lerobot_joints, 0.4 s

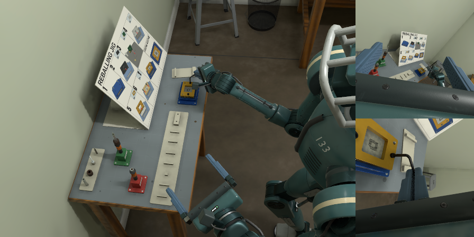R joints 8 1 16 105 -32 -60 122, 510 -452 73, 59 -64 -49, 34 -36 87, 3. L joints 34 29 16 134 -101 80 16, 426 190 446, 66 -75 -7, -70 -65 30, 110. Torso joints 406. Base. Camera 325 569 1240, 16 -55 -82, -98 -16 -9
{"right_j1.pos": 8.4, "right_j2.pos": 0.7, "right_j3.pos": 16.1, "right_j4.pos": 104.9, "right_j5.pos": -32.1, "right_j6.pos": -60.2, "right_j7.pos": 122.1, "right_grip.pos": 3, "left_j1.pos": 34.5, "left_j2.pos": 29.3, "left_j3.pos": 15.7, "left_j4.pos": 133.7, "left_j5.pos": -100.7, "left_j6.pos": 79.9, "left_j7.pos": 16.2, "left_grip.pos": 100, "t1.pos": 405.7, "forward.pos": 0.0, "left.pos": 0.0, "turn_left.pos": 0.0}

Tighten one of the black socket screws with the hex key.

{"right_j1.pos": 9.9, "right_j2.pos": -1.7, "right_j3.pos": 15.6, "right_j4.pos": 103.9, "right_j5.pos": -38.3, "right_j6.pos": -62.5, "right_j7.pos": 126.9, "right_grip.pos": 0, "left_j1.pos": 34.6, "left_j2.pos": 29.4, "left_j3.pos": 15.9, "left_j4.pos": 133.7, "left_j5.pos": -100.5, "left_j6.pos": 80.0, "left_j7.pos": 16.3, "left_grip.pos": 100, "t1.pos": 405.2, "forward.pos": -0.2, "left.pos": -0.1, "turn_left.pos": 0.0}
